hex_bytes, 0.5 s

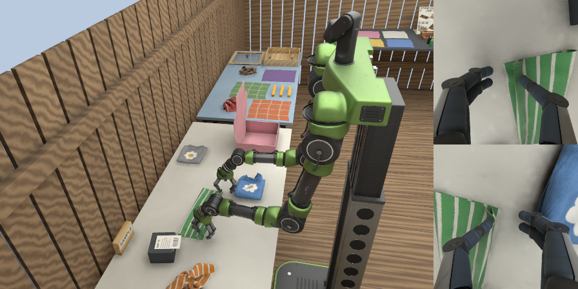R -38 1264 1400, -3 100 1, 100 3 3, 44, tips 0 -31 145, 12 30 147, -12 30 147. L -150 1264 1105, -4 100 1, -84 -4 54, 43, tips 0 31 145, 12 -30 146, -12 -30 147. Base. Camera 1299, -4 56 82, 100 7 0

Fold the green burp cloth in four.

7AB7B45ED800800800A678008008008008008008008008007F57EF5EB800800800A70800800800800800800800800800800800800
